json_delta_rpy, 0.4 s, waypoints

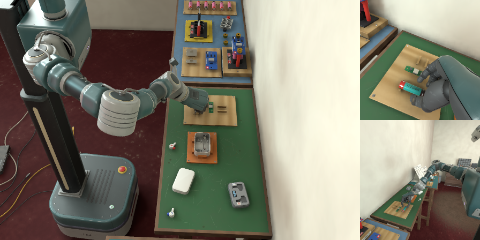R 511 10 41, -4 37 -93, 100 9 0, 16, tips 15 25 125, 15 68 126, 6 44 74, -10 40 66, -22 39 60. Base. Camera 580 -992 1049, -9 67 -74, 99 13 0

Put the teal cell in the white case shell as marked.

{"arm": {"position": {"x": 0.4, "y": 9.6, "z": -20.0}, "rotation": {"roll": 0.1, "pitch": 0.0, "yaw": -0.7}, "thumb": {"thumb_x": -0.1, "thumb_y": 0.1, "thumb_z": 0.0}, "index": {"index_x": 0.2, "index_y": 1.1, "index_z": -0.1}, "middle": {"middle_x": 0.0, "middle_y": 0.0, "middle_z": 0.1}, "ring": {"ring_x": -0.3, "ring_y": -0.1, "ring_z": 0.5}, "little": {"little_x": 0.3, "little_y": 0.7, "little_z": -0.4}}, "base": {"forward": -0.1, "left": -0.1, "turn_left": 0.0}}
